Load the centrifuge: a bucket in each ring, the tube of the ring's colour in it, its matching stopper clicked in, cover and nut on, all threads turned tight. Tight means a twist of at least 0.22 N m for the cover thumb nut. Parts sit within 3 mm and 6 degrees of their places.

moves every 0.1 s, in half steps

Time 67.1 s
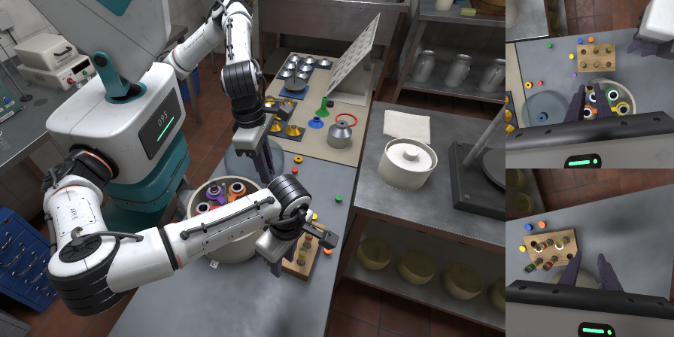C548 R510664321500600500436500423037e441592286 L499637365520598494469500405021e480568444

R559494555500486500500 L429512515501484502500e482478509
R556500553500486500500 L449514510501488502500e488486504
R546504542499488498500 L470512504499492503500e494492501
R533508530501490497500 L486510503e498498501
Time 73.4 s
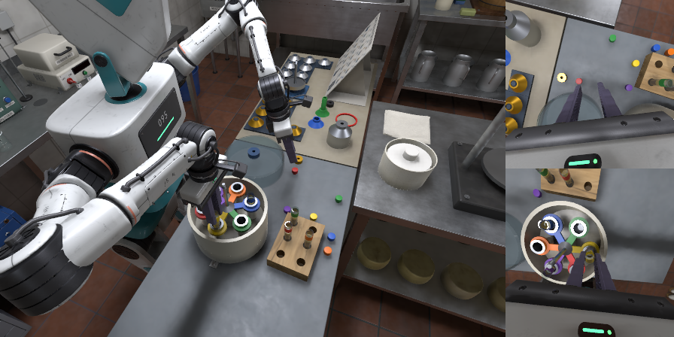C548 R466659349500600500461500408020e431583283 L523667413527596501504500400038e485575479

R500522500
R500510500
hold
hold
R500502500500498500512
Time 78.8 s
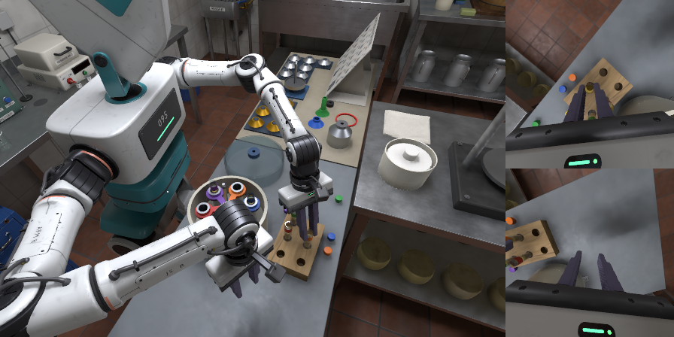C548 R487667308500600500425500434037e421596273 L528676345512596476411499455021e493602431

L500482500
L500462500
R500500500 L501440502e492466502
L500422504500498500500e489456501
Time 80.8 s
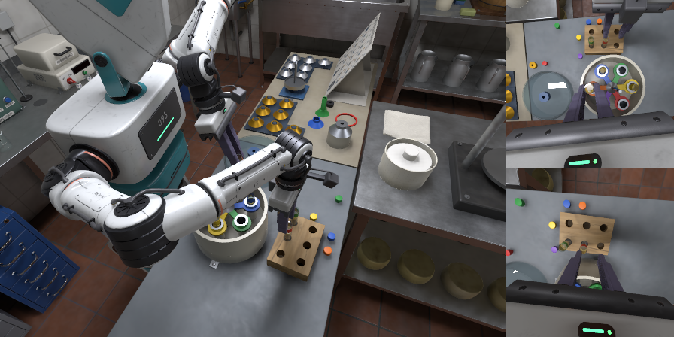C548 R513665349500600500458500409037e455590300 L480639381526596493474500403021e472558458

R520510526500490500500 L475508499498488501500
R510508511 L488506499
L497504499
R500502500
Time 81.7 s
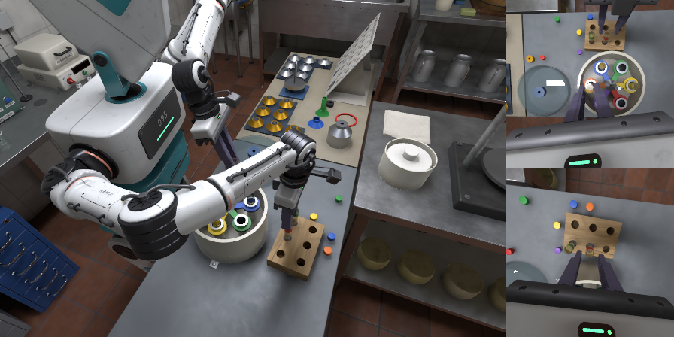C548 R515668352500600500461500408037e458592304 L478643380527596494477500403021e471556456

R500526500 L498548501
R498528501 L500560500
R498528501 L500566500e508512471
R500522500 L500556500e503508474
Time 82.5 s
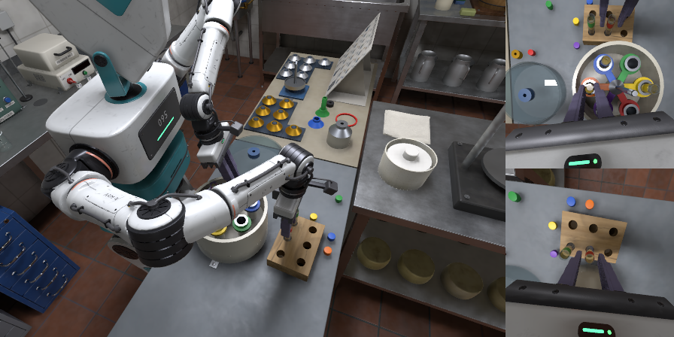C548 R515676352500600500461500408037e459596303 L478662381526596494477500403021e474560449

R500500500
hold
hold
R500500500500500500479 L500502500500500500512
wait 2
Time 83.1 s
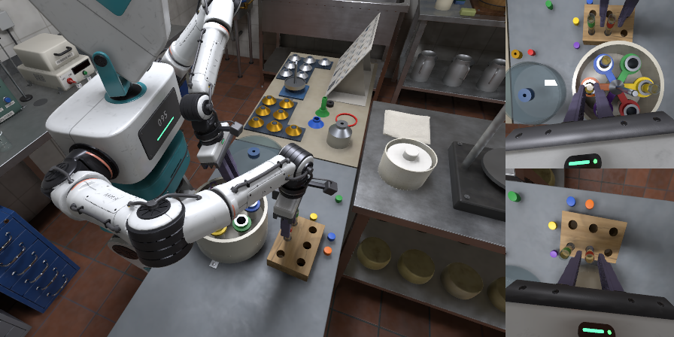C548 R515677352500600500461500408037e459596303 L478662381526596494478500403022e474560449

hold
hold
hold
hold
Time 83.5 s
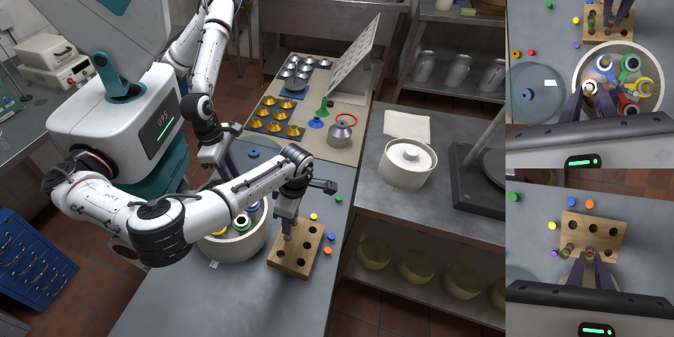C548 R515677352500600500461500408020e459596303 L478662381526596494478500403033e474560449

hold
hold
hold
R500482500e496486502 L500486500
R500460500e492476502 L501472502500500500505
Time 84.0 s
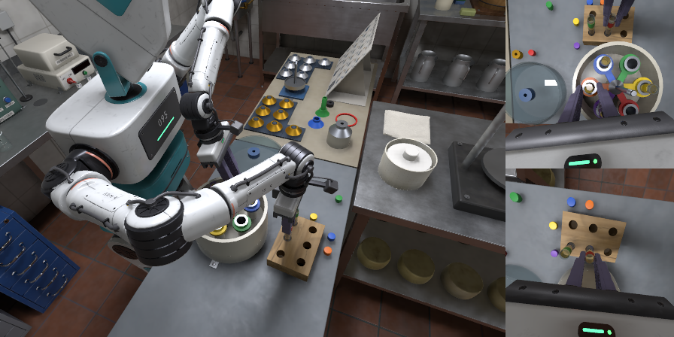C548 R515674351500600500461500408020e459595303 L478660380526596494478500403033e474560449

R498436501e490470503 L506460508500498500500
R496418500e486464503 L514456515501494502500
R487408497e482460500 L531468531501492502500
R476406497500502500500e475458495 L545482545501490502500
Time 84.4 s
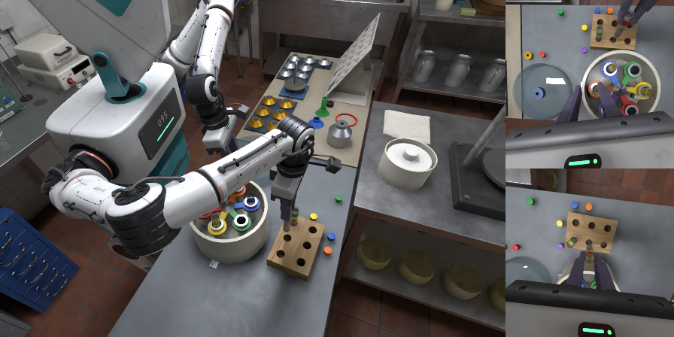C548 R513655351500600500461500408020e455588304 L483652386526597495482500402038e473559457

R461410497500504500500e468456489 L550494551501488502500
R447416498500504500500 L548500552501488502500
R434426498500506500500 L548504552501488502500
R424436500499506503500 L550506551501488502500
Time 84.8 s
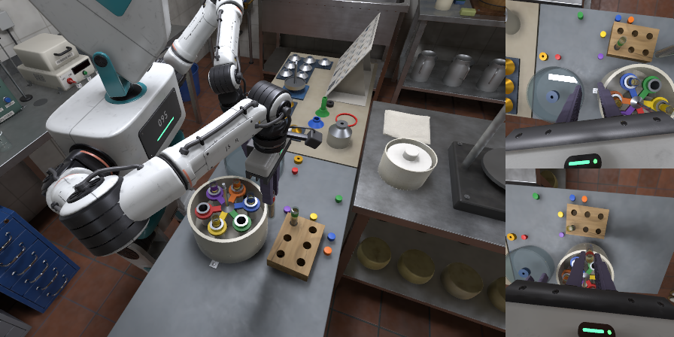C548 R500638351501600500457501410020e447579299 L494653397524597498491500400038e476561469

R415446505499506503500 L550508551501490502500
R411456509501508502500e451470478 L548510552501490502500e505514540
R407468516501508502500e452472480 L548512552501490502500e503512537
R404478519499508503500e458480483 L549514549501490502500
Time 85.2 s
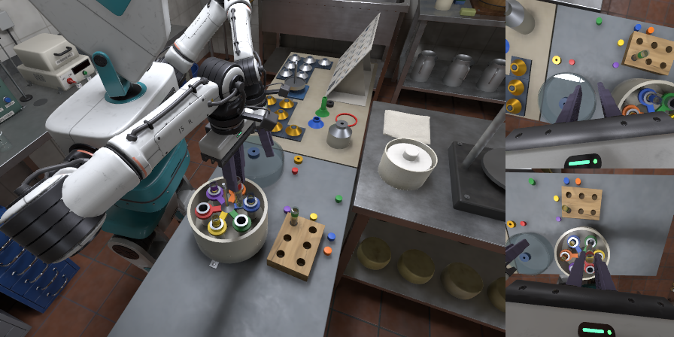C548 R480629353501600500452500412020e436572294 L505655409522598500499500400038e477565478

R403492526499508503500e462484488 L548520550501488502500
R406506532501506502500e466486490 L547524548501488502500
R415526532501506502500e477490494 L542530544500490500500
R430544531502508504500e489494496 L537534537500492500500e519538529
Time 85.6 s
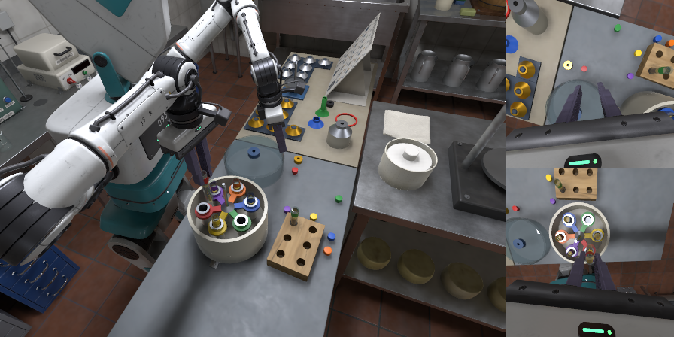C548 R460632360501600499447500415020e428569292 L515661419521598501507500400038e479570485

R454550523 L527534527500492500500e522538520
R476548514501502502500 L517532516500494500500
R489534505 L508522507
R496518502 L504512503
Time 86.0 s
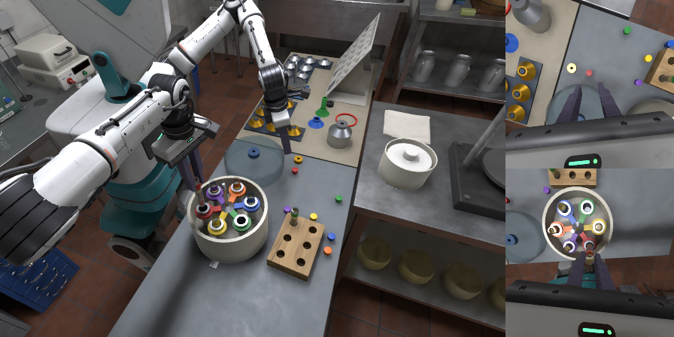C548 R455640362500600500446500416020e429569292 L519667422520598502510500401038e482576489

R501508502
hold
hold
hold
R500510500
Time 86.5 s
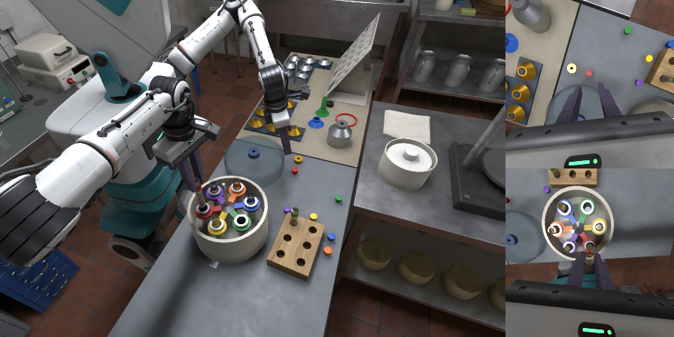C548 R455641362500600500446500416020e430570292 L519667422520598502510500401038e483577489

R500522500
R500536500
R500548500
R500560500
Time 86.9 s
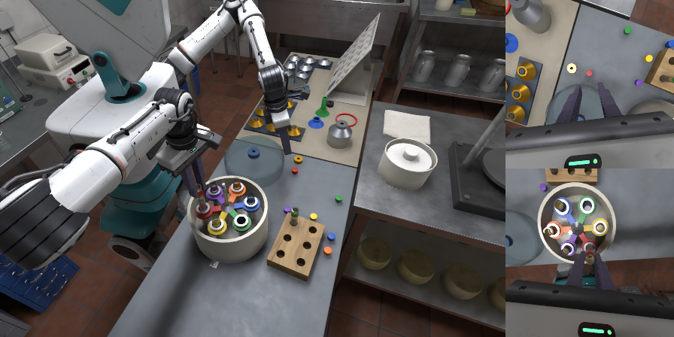C548 R455649362500600500446500416020e432572292 L519667422520598502510500401038e483577489

R500566500
R500556500e514512502
R500538500
R500520500
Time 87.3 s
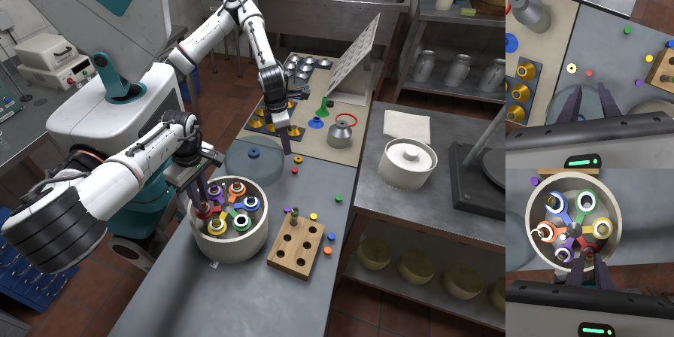C548 R455660362500600500446500416020e436575292 L519667422520598502510500401038e482577489

R500510500
R500504500
hold
hold
R500500500
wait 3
R500500500500500500511
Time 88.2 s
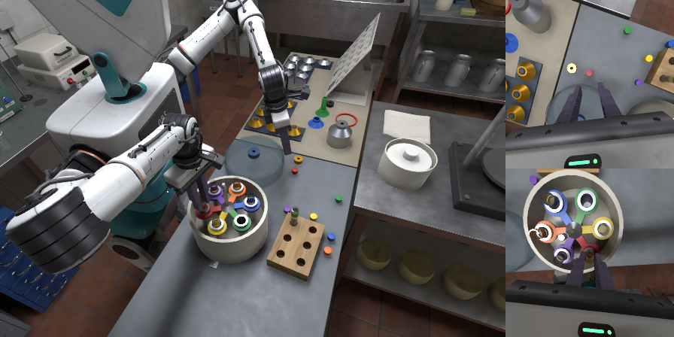C548 R455662362500600500446500416020e437575292 L519667422520598502510500401038e482577489

hold
hold
hold
hold
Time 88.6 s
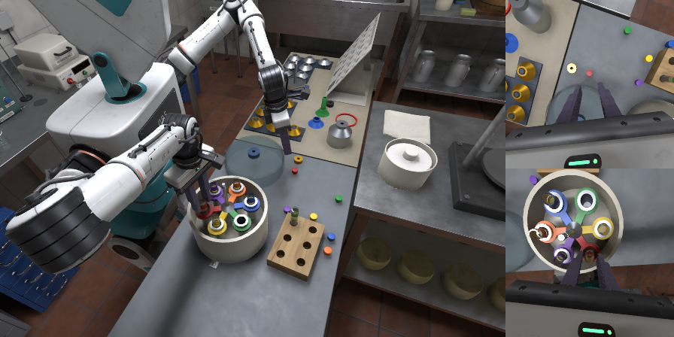C548 R455662362500600500446500416031e437575292 L519667422520598502510500401038e482577489

hold
hold
hold
R500482500 L500498487500502500500
R502464495500502500508 L501498470500506500500
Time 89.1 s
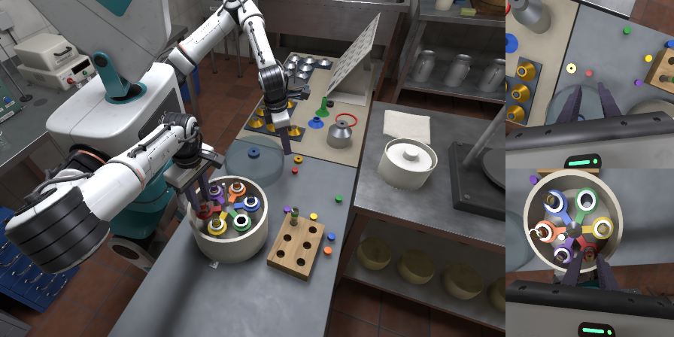C548 R455661362500600500446500416031e436575292 L519667421520598502510500400038e483577488

R513456473500506500500 L501496453500508500500
R527458446499510498500 L502492438500510500500
R539474422499514498500 L502492429500512500500
R545492408499516498500 L502494425500512500500e514496435
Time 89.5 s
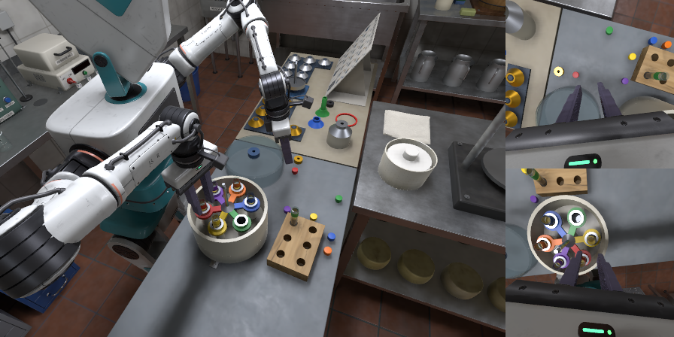C548 R459652354501600500441500419035e427578284 L519666410520598501503500400038e486577477

R550502403496514497500 L504494424500512500500e511498434
R550506403496514497500 L503494422500512500500e511504436
R550510403496514497500 L504494424500512500500e509508437
R549514401496514497500 L504496424497512499500e507508438
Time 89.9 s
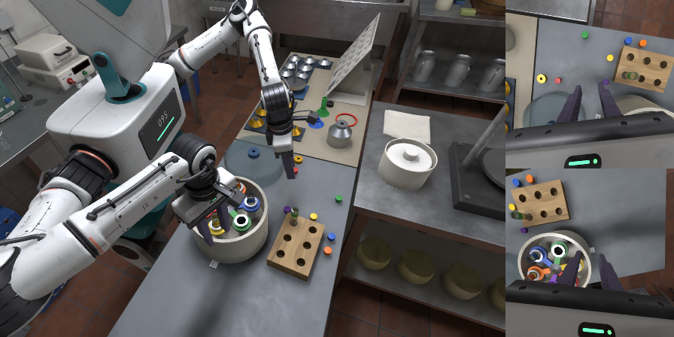C548 R472653330502600499431501427039e419586276 L520664391520598499493501400038e489577462

R550520403496516497500 L502498425497512499500
R549524406496516497500 L502498425500512500500
R546530409495514498500e491518491 L503500427500512500500
R541536417494514496500e497514495 L503504431499510498500
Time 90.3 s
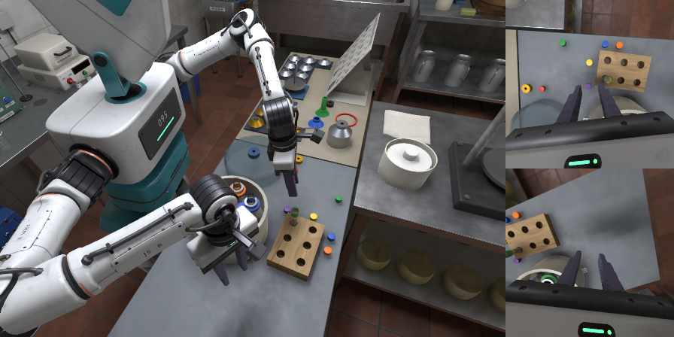C548 R482658309503600497423500436039e416592273 L520664374519598497484500401038e490581447

R532538439496510496500 L503506445499510498500
R522538460496508497500 L502506459497508499500
R512530478 L501508475497506499500
R506518495 L501508488
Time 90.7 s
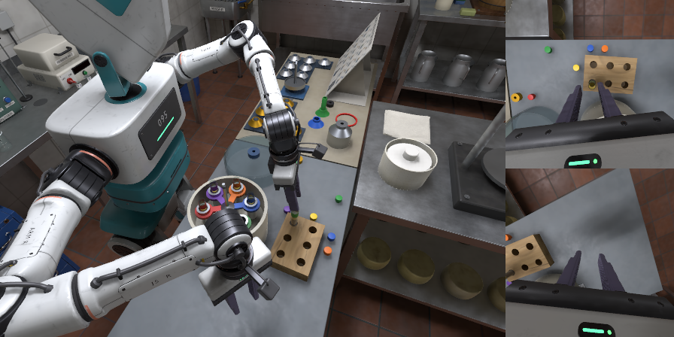C548 R487666299504600494419500441039e416595272 L520666365520598496478500402038e489584439

L501504497500500500500
R500502500500500500500
hold
L500500500
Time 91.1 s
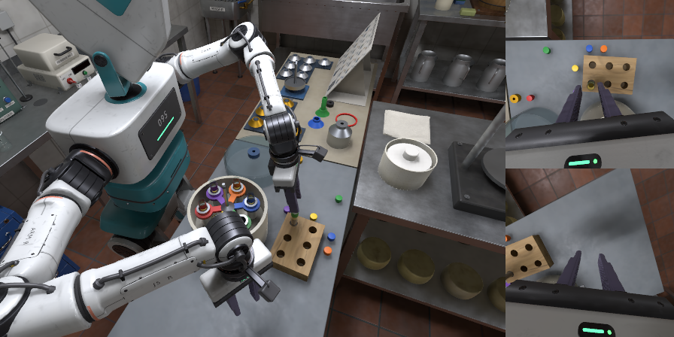C548 R487667299504600494419500441039e416595271 L521666364520598496478500402038e490585439

L500502500
L499516498
L499532498
L499540498e503512492
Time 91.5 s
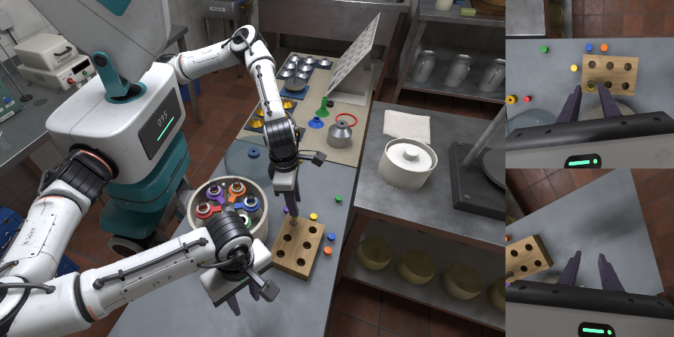C548 R487667299504600494419500441039e416595271 L521671364520598496478500402038e490587438

L499538498
L499528498
L499516498
L500506500
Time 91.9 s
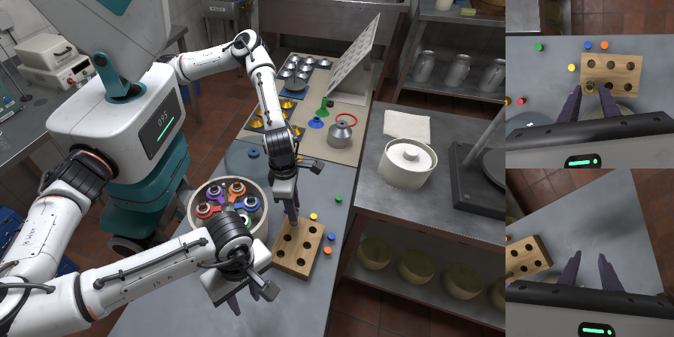C548 R487667299504600494419500441039e416596271 L520676364520598496478500402038e491589437

hold
hold
L500500500500500500479
hold
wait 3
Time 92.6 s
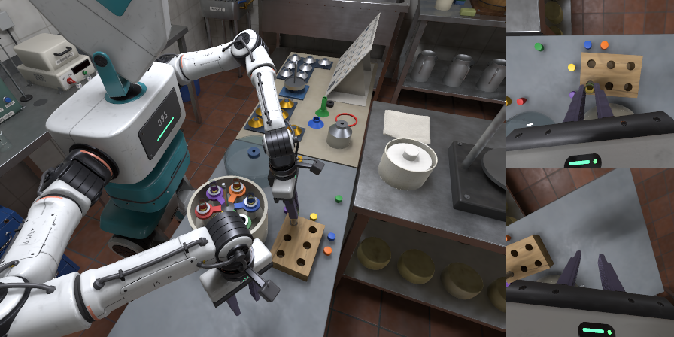C548 R487667299504600494419500441039e416596271 L520676364520598496478500402020e491589437

hold
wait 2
L501482502
L500462500
L499436498
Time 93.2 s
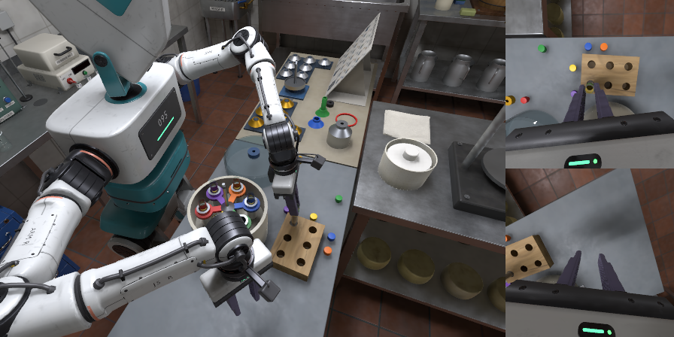C548 R487667299504600494419500441039e416596271 L520671364520598496478500402020e490587438

L496418496500504500500e484464504
L487410487500514500500e480462501
L472414476500524500500e480468496
L462426470500530500500e483474493
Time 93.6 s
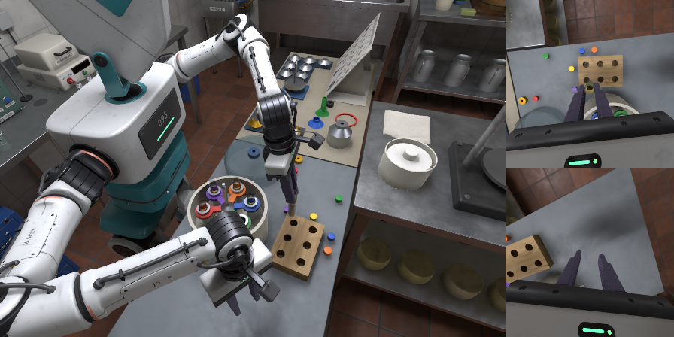C548 R487667299504600494419500441039e416596272 L516651360519598493465500406020e486580438

L455442469500534500500e484480490
L449458470500536500500e487484493
L446466473500536500500e488486495
L444474477500534500500
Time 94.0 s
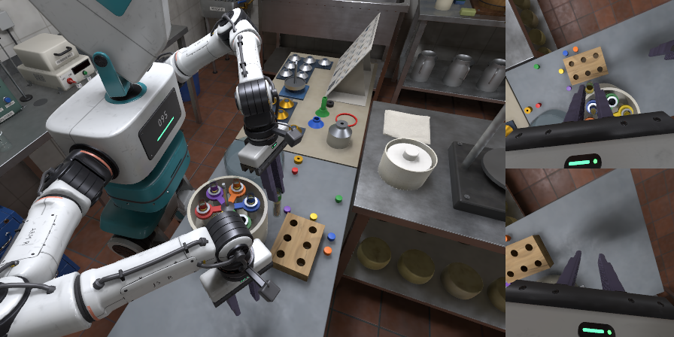C548 R487667299504600494419500441039e416596271 L504642354517598488441500419020e483576437

L441480481500534500500
L441486485500536500500
L440490492499536503500
L443494498499534503500
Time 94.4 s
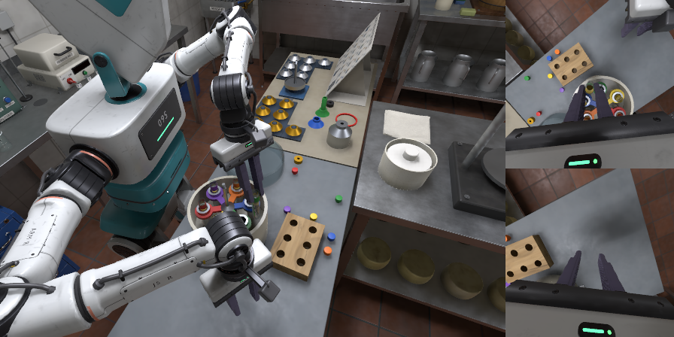C548 R487667299504600494419500441039e416596272 L491639351513598483421500438020e483574437

L448500499501530502500e499494507
L460504500500526500500
L471506501500520500500
L486508503501512502500
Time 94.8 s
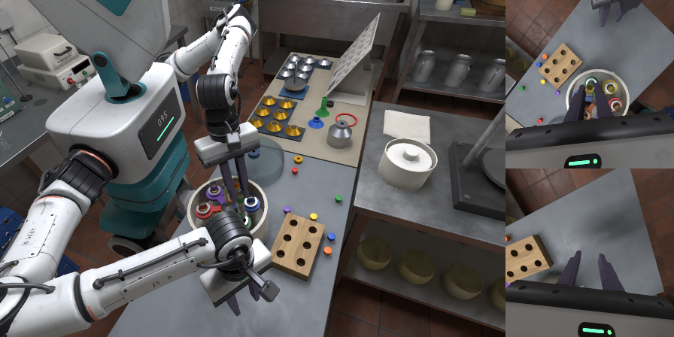C548 R487667299504600494419500441039e416595271 L483640351509598482411500453020e483574438

L494508501
hold
hold
hold
L501510502
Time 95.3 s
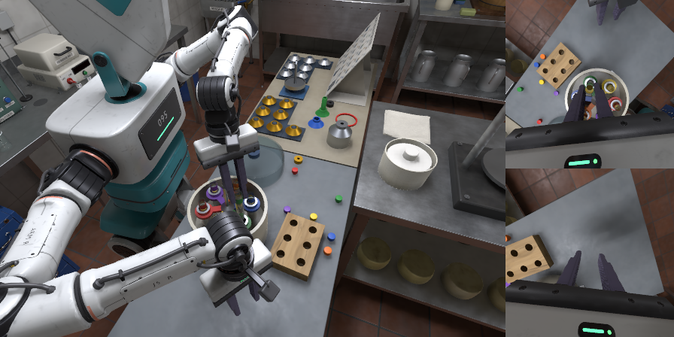C548 R487667299504600494419500441039e416596271 L483641351509598482411499454020e483574438

L501524502
L500538500
L500550500
L500562500e510518497
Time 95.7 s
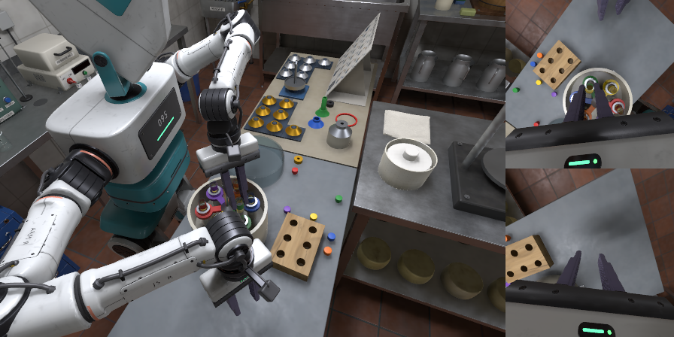C548 R487667299504600494419500441039e416596271 L483649351509598482411500454020e485578438

L500566500e509518495
L500554500
L500536500
L500522500
